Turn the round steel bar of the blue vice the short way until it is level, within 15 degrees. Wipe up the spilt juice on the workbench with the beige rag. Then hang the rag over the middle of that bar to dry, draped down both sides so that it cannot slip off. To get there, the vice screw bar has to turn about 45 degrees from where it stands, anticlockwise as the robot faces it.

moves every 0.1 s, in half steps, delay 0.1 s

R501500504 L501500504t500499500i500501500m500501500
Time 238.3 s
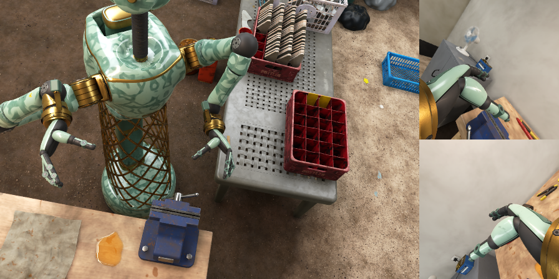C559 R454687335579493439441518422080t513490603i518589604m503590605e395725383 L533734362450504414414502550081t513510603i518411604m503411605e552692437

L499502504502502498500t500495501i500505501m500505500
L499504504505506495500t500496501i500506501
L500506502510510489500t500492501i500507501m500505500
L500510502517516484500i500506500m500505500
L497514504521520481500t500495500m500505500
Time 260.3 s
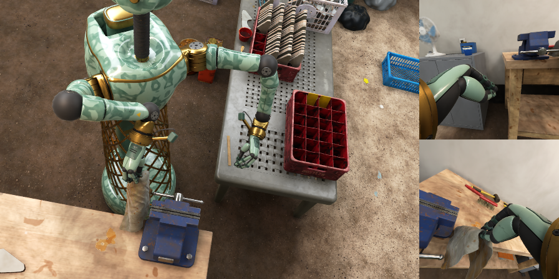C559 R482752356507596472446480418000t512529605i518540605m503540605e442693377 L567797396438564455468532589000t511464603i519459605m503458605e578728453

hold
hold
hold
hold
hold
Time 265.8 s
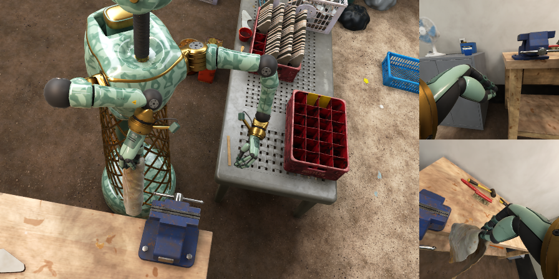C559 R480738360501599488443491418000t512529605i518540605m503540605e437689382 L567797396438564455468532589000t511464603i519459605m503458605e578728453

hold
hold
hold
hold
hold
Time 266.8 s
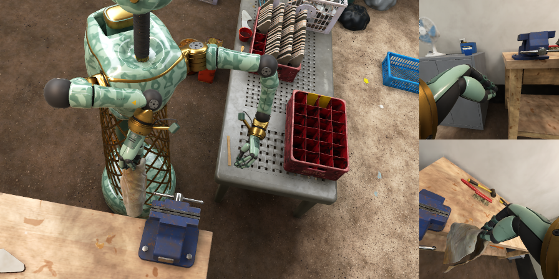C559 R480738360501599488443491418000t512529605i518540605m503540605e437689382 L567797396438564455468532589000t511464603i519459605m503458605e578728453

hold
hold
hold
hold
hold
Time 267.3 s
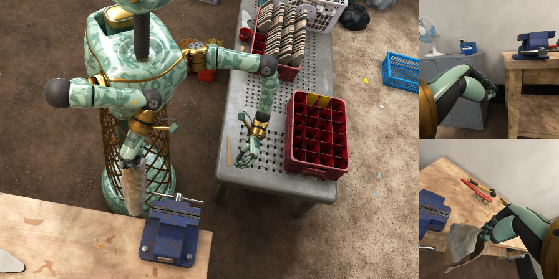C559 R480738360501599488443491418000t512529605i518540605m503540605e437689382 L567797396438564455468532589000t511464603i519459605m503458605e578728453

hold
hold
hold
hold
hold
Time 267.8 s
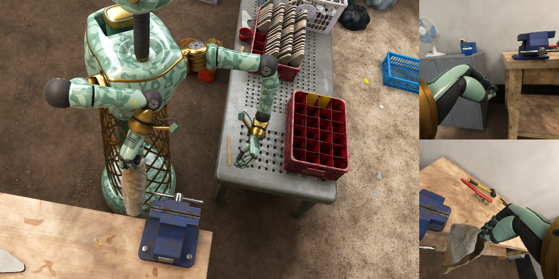C559 R480738360501599488443491418000t512529605i518540605m503540605e437689382 L567797396438564455468532589000t511464603i519459605m503458605e578728453

hold
hold
hold
hold
hold
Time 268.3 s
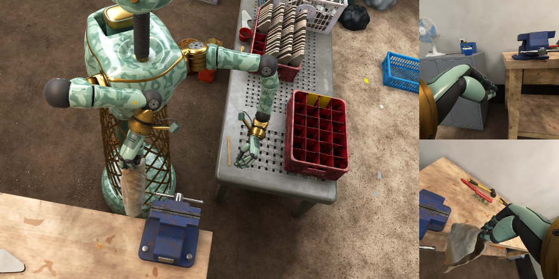C559 R480738360501599488443491418000t512529605i518540605m503540605e437689382 L567797396438564455468532589000t511464603i519459605m503458605e578728453

Lt501498500
hold
hold
Lt501499500
R494500499
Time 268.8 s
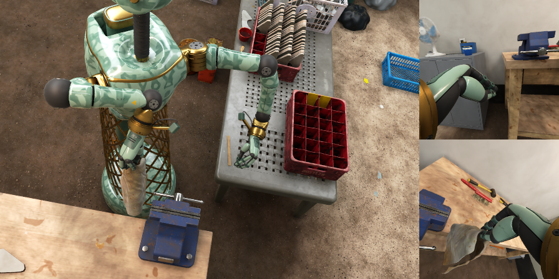C559 R480738360501599488443491418000t512529605i518540605m503540605e437689382 L567797396438564455468532589000t511463603i519459605m503458606e578728453

R488500488498502498500
R480502474497502495500
R465504452493502493500
R452506431489504492500
R446506422487506490500e449534479
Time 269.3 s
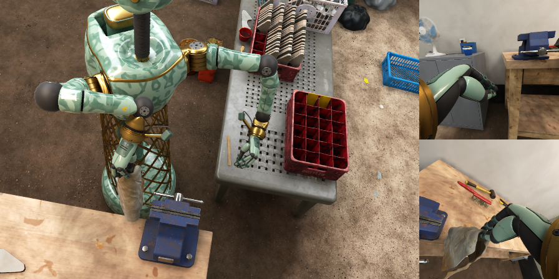C559 R475738351505599484441490420000t512529605i518540605m503540605e432691380 L567797396438564455468532589000t511463603i519459605m503458606e578728453

R444506418485506490500e449540479
R444506418485504490500
R446508420485504492500
R452524435487506492500
R460546457487504492500
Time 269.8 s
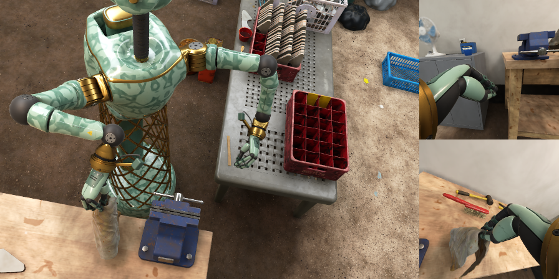C559 R460741329513595473437487424000t512529605i518540605m503540605e417701376 L567797396438564455468532589000t511463603i519459605m503458606e578728453

R478564486491502494500
R492572515494502497500
R502566537500500500500e505520485
R508554550506498503500e510512485
R509532558511496508500
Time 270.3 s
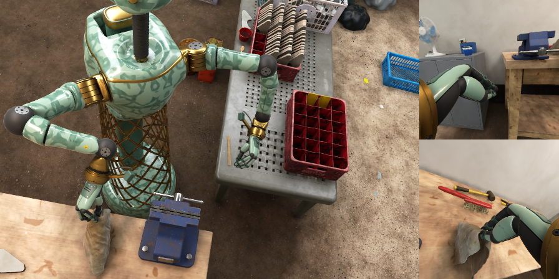C559 R457758330516594468435485425000t512529605i518540605m503540605e412709374 L567797396438564455468532589000t511463603i519459605m503458606e578728453

R512512565516494511500
R513502567518492511500
R513496567518492511500
R518486566518492511500
R522474564518492511500
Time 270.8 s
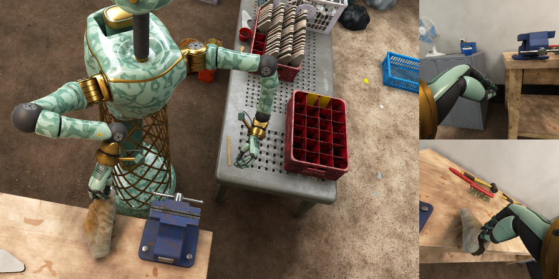C559 R461761348508598483441490419000t512529605i518540605m503540605e417705373 L567797396438564455468532589000t511463603i519459605m503458606e578728453

R526456553515492510500e533466511
R528440541511492506500e526468516
R529430535510490504500e521468522
R528430529508490503500e521470522
R521446522506494503500e520478515
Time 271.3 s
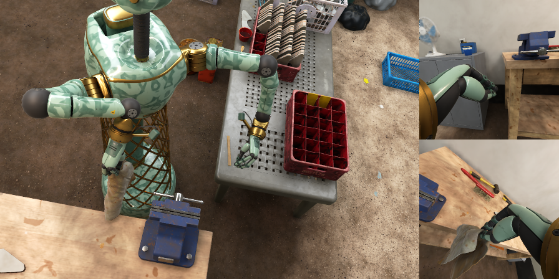C559 R469746360501600494449495414000t512529605i518540605m503540605e425695378 L567797396438564455468532589000t511463603i519459605m503458606e578728453

R512464514504496501500
R505482507502498500500
hold
hold
hold
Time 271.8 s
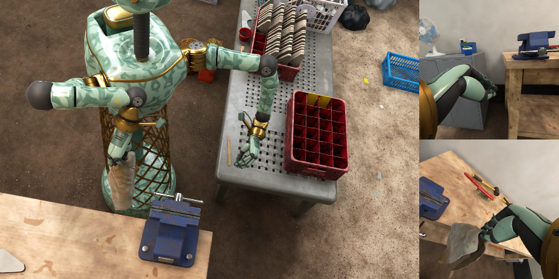C559 R472739363500600496451497413000t512529605i518540605m503540605e427691381 L567797396438564455468532589000t511463603i519459605m503458606e578728453

hold
hold
hold
hold
R496500501
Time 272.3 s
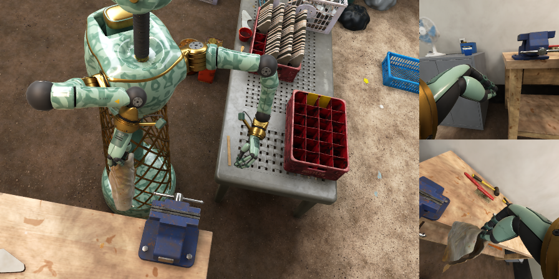C559 R472739363500600496451497413000t512529605i518540605m503540605e427691381 L567797396438564455468532589000t511463603i519459605m503458606e578728453

hold
hold
hold
hold
hold
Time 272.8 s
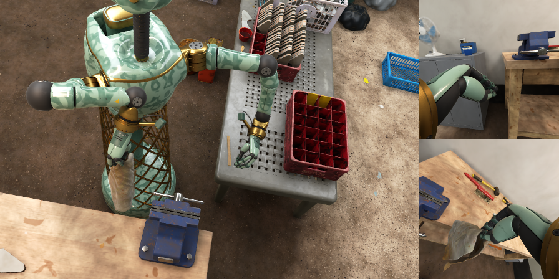C559 R471739363500600496451497413000t512529605i518540605m503540605e427691381 L567797396438564455468532589000t511463603i519459605m503458606e578728453

hold
hold
hold
hold
hold
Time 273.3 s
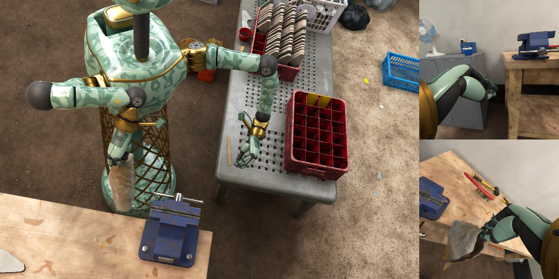C559 R472739363500600496451497413000t512529605i518540605m503540605e427691381 L567797396438564455468532589000t511463603i519459605m503458606e578728453

hold
hold
hold
hold
hold
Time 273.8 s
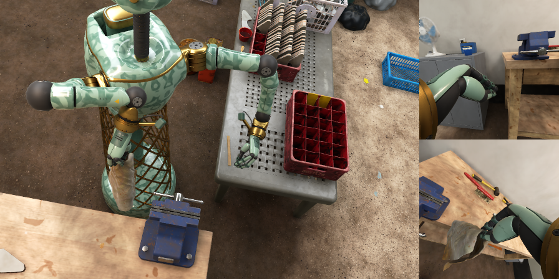C559 R472739363500600496451497413000t512529605i518540605m503540605e427691381 L567797396438564455468532589000t511463603i519459605m503458606e578728453

hold
hold
hold
hold
Li500501500
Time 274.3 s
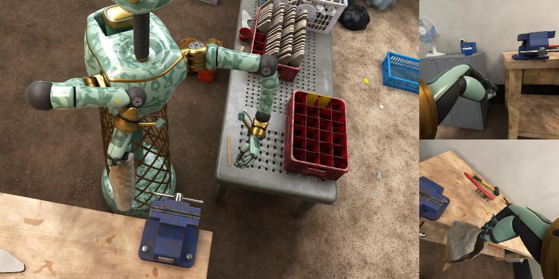C559 R472739363500600496451497413000t512529605i518540605m503540605e427691381 L567797396438564455468532589000t511463603i519459605m503458606e578728453

hold
hold
hold
hold
hold
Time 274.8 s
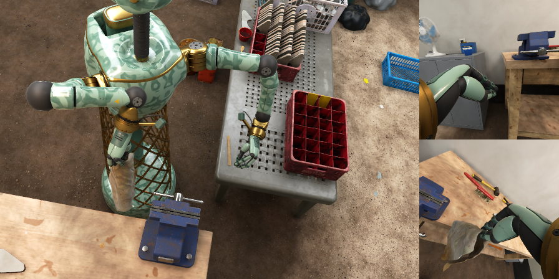C559 R472739363500600496451497413000t512529605i518540605m503540605e427691381 L567797396438564455468532589000t511463603i519459605m503458606e578728453

hold
R492500485496500497500 Lt500500499
R488502464493502495500
R480504436487504490500
R476506413482504487500
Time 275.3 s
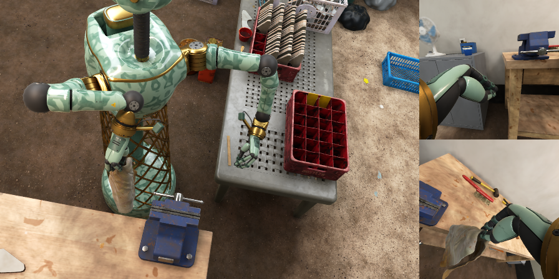C559 R470739357503600492450495413000t512529605i518540605m503540605e425693380 L567797396438564455468532589000t511464602i519459605m503458606e578728453

R473506402478506486500
R472506400478506486500e471540479
R472506400478506484500 Lt501499500
R473510402478506484500
R479530420478504486500
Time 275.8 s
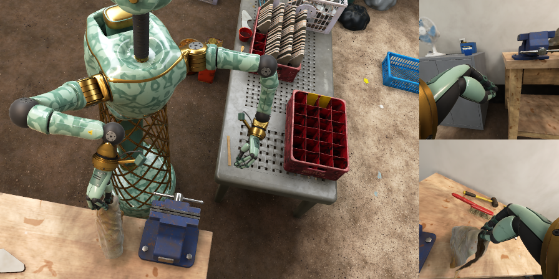C559 R464741329515595474445487418000t512529605i518540605m503540605e416702375 L567797396438564455468532589000t511464602i519459605m503458605e578728453

R483552443480504489500
R489570478485504492500
R496582512
R501582529
R504572537e515526480
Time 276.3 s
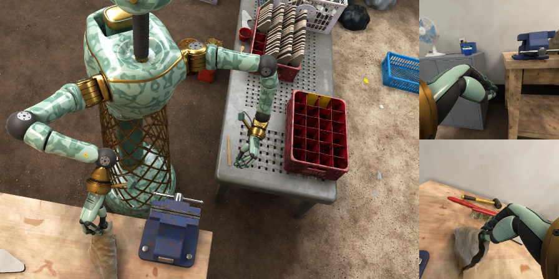C559 R461758320521590462441481421000t512529605i518540605m503540605e413711372 L567797396438564455468532589000t511464603i519459605m503458605e578728453

R506550550505498505500
R508528560513498510500
R510508564516498513500
R511496567518496513500
R511492567520496513500
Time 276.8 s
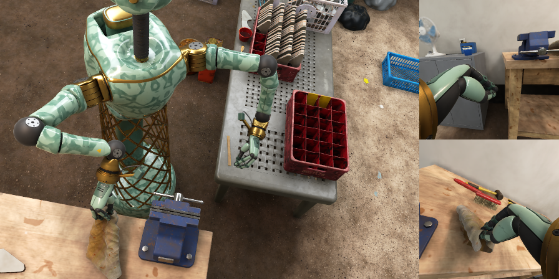C559 R464768335515594471444484419000t512529605i518540605m503540605e418712368 L567797396438564455468532589000t511464603i519459605m503458605e578728453

R512486565520496513500
R512472563518496511500
R514456561516494511500
R514436553515494510500e519450530 Li500501500
R515422545513494506500e510450536
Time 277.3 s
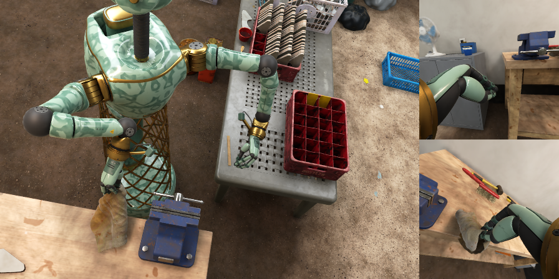C559 R467760353504599487449491414000t512529605i518540605m503540605e425703371 L567797396438564455468532589000t511464603i519459605m503458605e578728453

R514418541512492504500 Lt501498500
R512422536511492506500
R508440526510494504500
R505460517506496501500
R501480508
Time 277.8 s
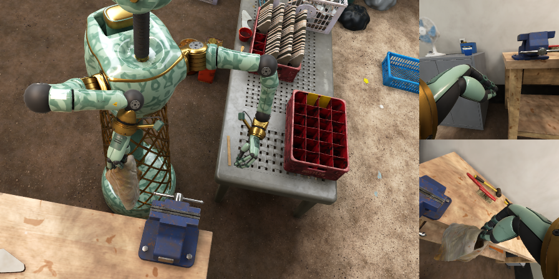C559 R471741362501600496455497411000t512529605i518540605m503540605e426693380 L567797396438564455468532589000t511463603i519459605m503458605e578728453

hold
hold
hold
hold
hold
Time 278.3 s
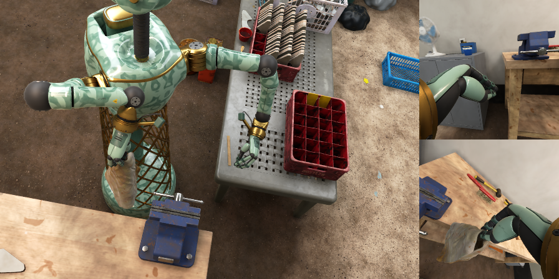C559 R472739363501600497455497411000t512529605i518540605m503540605e426692381 L567797396438564455468532589000t511463603i519459605m503458605e578728453

hold
hold
Li499502499
hold
hold
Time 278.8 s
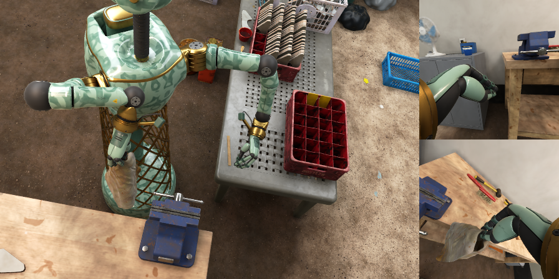C559 R472739363501600497455497411000t512529605i518540605m503540605e426692381 L567797396438564455468532589000t511463603i519459605m503458605e578728453

hold
hold
hold
Li500501500
hold
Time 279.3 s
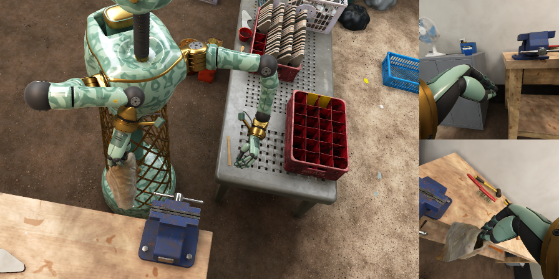C559 R472739363501600497455497411000t512529605i518540605m503540605e426692381 L567797396438564455468532589000t511463603i519459605m503458605e578728453

hold
Li499502499
hold
hold
hold
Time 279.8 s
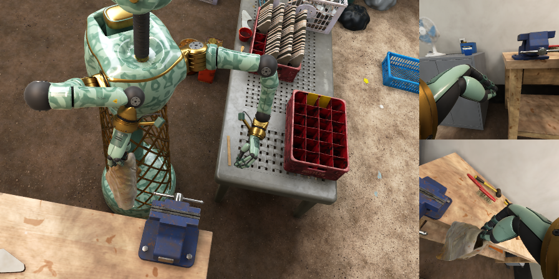C559 R472739363501600497455497411000t512529605i518540605m503540605e426692381 L567797396438564455468532589000t511463603i519459605m503458605e578728453

hold
hold
hold
R498502502
R498514500
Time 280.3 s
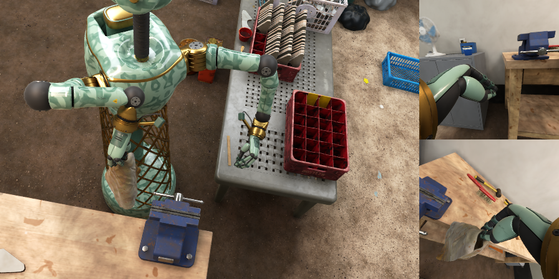C559 R472739363501600497455497411000t512529605i518540605m503540605e426692381 L567797396438564455468532589000t511463603i519458605m503458605e578728453

R501530496498502502500
R505554493e526514476
R508574489496502501500e534520467
R510582487496500501500e542522468
R512582486493498503500e550524470
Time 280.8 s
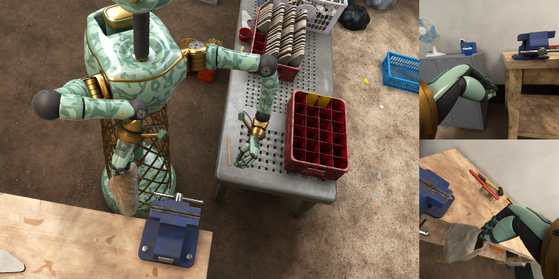C559 R473753360499600494454494412000t512529605i518540605m503540605e431694376 L567797396438564455468532589000t511463603i519458605m503458605e578728453

R517576484487494506500e561526473 Lt500499500
R521568481481486507500e568528479
R525556482478480509500
R525544484476476510500
R525534484476474510500
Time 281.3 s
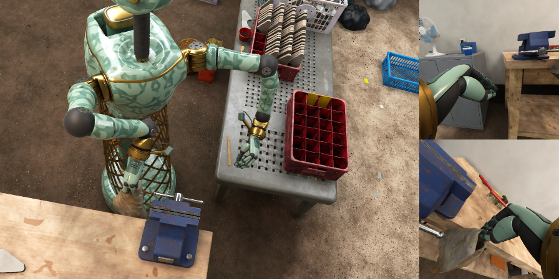C559 R480772354493597478466477409000t512529605i518540605m503540605e448701370 L567797396438564455468532589000t511464603i518458605m503458606e578728453

R525528484476474510500
R529524486476476510500
R532520489476476510500
R536514492476476510500
R537508496476474510500
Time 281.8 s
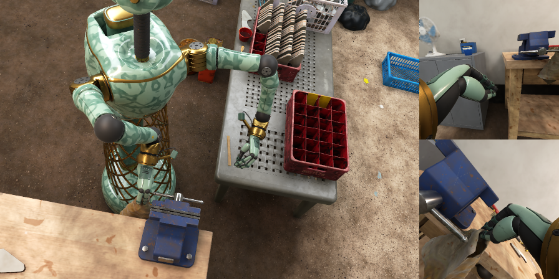C559 R488778349490588454491453412000t512530605i518540605m503540605e464707371 L567797396438564455468532589000t511464603i518458605m503458606e578728453

R540502501476474510500
R542496505478474511500e538520518
R536486514486476510500
R538474518494478509500
R535472520499480508500t502515495i499491496m501498499
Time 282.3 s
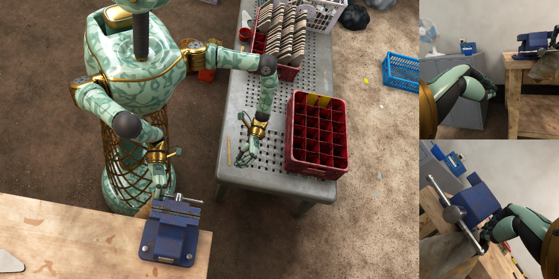C559 R500776350495578437517439423000t512529605i518540605m503539605e475712377 L567797396438564455468532589000t511464603i518458605m503458606e578728453

R531472519499482506500t502511497i499494497m501499499
R534476516500484502500t502513496i499494497
R536484514502490502500t503515496i499495498
R521492509t503511497i500495498
hold
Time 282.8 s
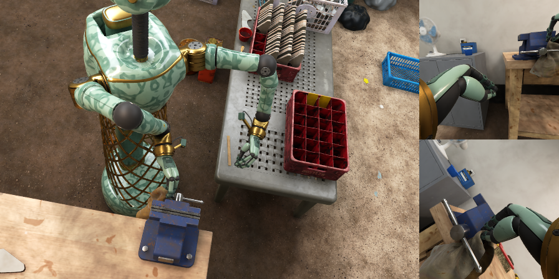C559 R508771354499578437530440426000t510529605i517538604m504541605e476706381 L568797397438564455468532589000t511464603i518458605m503458606e578729454

hold
R484500497
hold
hold
L501500504
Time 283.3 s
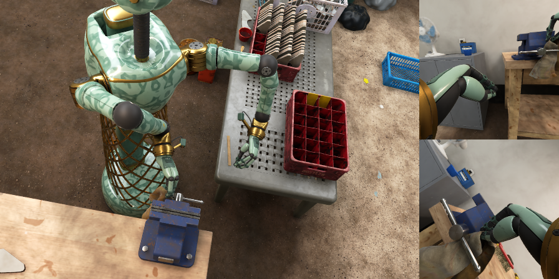C559 R507771354499578437529440425000t510529605i519537604m504540605e475705381 L566797396438564455469532589000t511464603i518458605m503458606e578728453

L501500504
hold
hold
hold
hold
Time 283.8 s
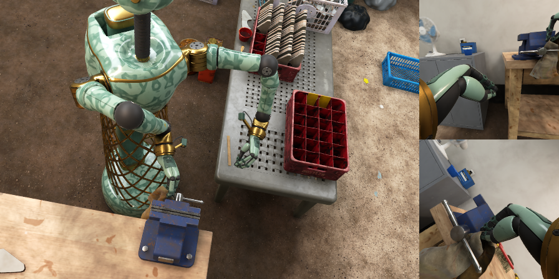C559 R508771354499578437529440425000t510529605i519537604m504540605e475706381 L567797396438564455468532589000t511464603i518458605m503458606e578728453

hold
hold
hold
hold
hold
